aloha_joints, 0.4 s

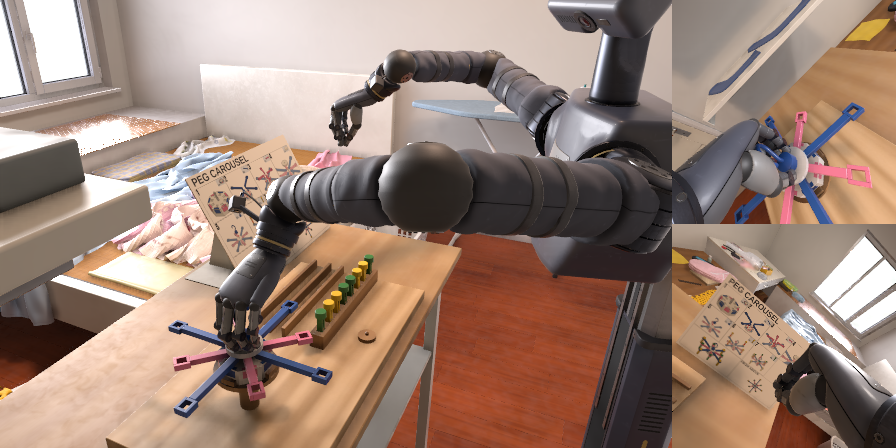R joints 119 67 -106 118 66 -72 64, 546 -306 1147, 14 -2 -99, 98 -17 14, 0, tips 14 39 123, 22 48 125, 4 50 125, -12 51 122, -28 53 109. L joints 108 37 -122 94 70 -87 122, 593 291 999, 0 1 -100, -43 -90 -1, 22, tips 15 -29 124, 21 -67 126, 4 -66 125, -13 -60 122, -28 -62 109. Torso joints 728. Base. Camera 328 914 1486, 17 -89 -41, -98 -19 0
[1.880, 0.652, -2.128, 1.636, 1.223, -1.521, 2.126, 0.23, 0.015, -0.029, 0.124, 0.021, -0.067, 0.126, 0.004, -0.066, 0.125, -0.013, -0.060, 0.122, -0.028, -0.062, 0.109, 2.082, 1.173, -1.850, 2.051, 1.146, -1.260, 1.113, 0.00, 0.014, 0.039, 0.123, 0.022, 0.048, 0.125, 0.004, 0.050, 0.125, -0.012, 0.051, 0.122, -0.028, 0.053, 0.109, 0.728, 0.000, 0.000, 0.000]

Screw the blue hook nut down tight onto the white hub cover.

[1.939, 0.889, -2.176, 1.823, 1.029, -1.065, 1.494, 0.07, 0.015, -0.040, 0.122, 0.021, -0.059, 0.124, 0.005, -0.062, 0.124, -0.013, -0.060, 0.122, -0.028, -0.063, 0.109, 2.080, 1.171, -1.851, 2.048, 1.145, -1.257, 1.112, 0.00, 0.015, 0.043, 0.122, 0.022, 0.050, 0.125, 0.004, 0.050, 0.125, -0.012, 0.052, 0.122, -0.028, 0.053, 0.109, 0.728, 0.000, 0.000, 0.000]
